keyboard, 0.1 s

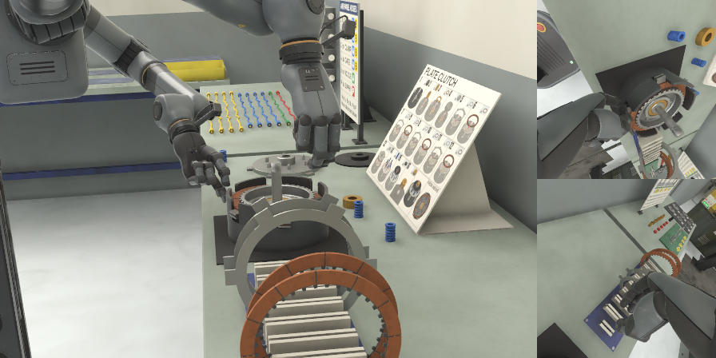R 62 267 1001, -10 94 33, 25 34 -91, 20, tips 17 29 123, 25 65 125, 6 65 125, -13 40 67. L -109 371 1275, 49 -7 -87, -3 -100 7, 0, tips 35 -78 95, 30 -111 121, 6 -40 65, -13 -38 59. Base. Camera 493, -1 29 96, 100 4 0

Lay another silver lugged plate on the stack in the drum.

R> a6 r4 s19 k3 e2 l1 x1
